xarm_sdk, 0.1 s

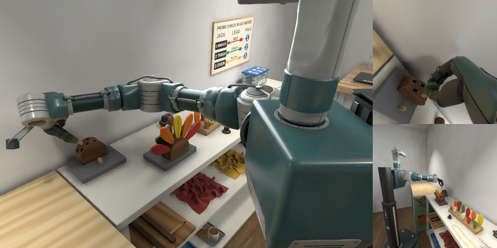R 625 -391 161, -39 -42 -82, 73 -68 0, 4, tips 16 37 124, 24 56 125, 7 56 125, -10 43 56, -22 41 51. Base. Camera 244 363 619, -2 -88 -48, -100 2 0
arm.set_servo_cartesian([624.7, -391.1, 161.1, 179.8, 35.2, 47.0])
arm.set_gripper_position(31)
arm.move_thumb(15.6, 37.1, 124.0)
arm.move_index(24.2, 55.8, 125.2)
arm.move_middle(6.5, 55.6, 125.3)
arm.move_ring(-9.7, 43.1, 55.7)
arm.move_little(-21.9, 41.2, 50.9)
base.move(0.0, 0.0, 0.0)

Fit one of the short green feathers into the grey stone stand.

arm.set_servo_cartesian([650.7, -375.1, 145.5, 179.2, 37.7, 46.7])
arm.set_gripper_position(0)
arm.move_thumb(17.2, 48.1, 120.2)
arm.move_index(22.9, 50.2, 123.3)
arm.move_middle(5.7, 49.9, 122.4)
arm.move_ring(-9.8, 43.3, 55.6)
arm.move_little(-21.5, 41.2, 50.9)
base.move(-0.1, -0.1, 0.0)
